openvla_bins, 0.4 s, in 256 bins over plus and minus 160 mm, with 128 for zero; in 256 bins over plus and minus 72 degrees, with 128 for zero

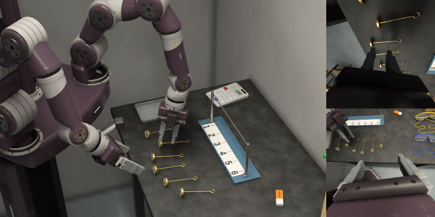R -93 149 1575, 64 40 66, 46 48 -74, 94. L 14 101 1850, -19 88 45, 98 21 -1, 32. Camera 1288, -3 -80 -60

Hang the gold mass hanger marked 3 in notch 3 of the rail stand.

128 128 128 128 128 128 255 135 152 118 127 183 154 87
